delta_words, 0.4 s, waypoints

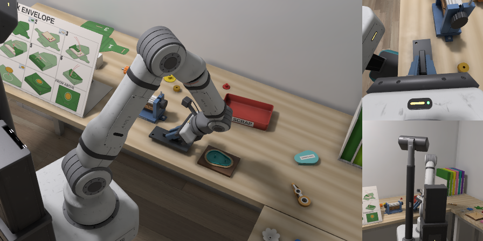R 37 1161 1101, -63 71 33, 46 -1 89, 15. Base. Camera 1205, 4 70 71, 100 -6 0

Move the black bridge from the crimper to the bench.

R up 1 tipaway 0 open 31 B500500500
